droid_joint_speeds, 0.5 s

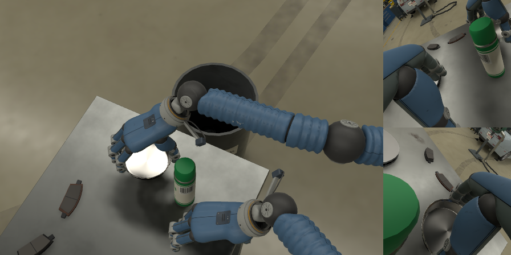R joints 109 -12 -51 39 -102 56 134, 988 -258 986, 0 1 -100, 95 31 1, 138, tips 34 -11 197, 38 153 198, 6 153 200, -24 145 193. L joints 133 8 53 86 99 55 -107, 765 -18 1065, 0 0 -100, -100 0 0, 154, tips 26 17 196, 37 -167 199, 7 -168 200, -22 -169 194. Torso joints 174. Camera 781 519 2553, 5 -50 -86, -99 -12 2

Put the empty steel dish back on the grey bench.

[-0.09, -0.02, 0.01, 0.01, 0.03, -0.07, -0.04, 0.20, 0.000, 0.000, 0.000, 0.000, 0.000, 0.000, 0.000, 0.000, 0.000, 0.000, 0.000, 0.000, 0.00, 0.00, 0.00, 0.00, 0.00, 0.00, 0.00, 0.00, 0.000, 0.000, 0.000, 0.000, 0.000, 0.000, 0.000, 0.000, 0.000, 0.000, 0.000, 0.000, 0.000]
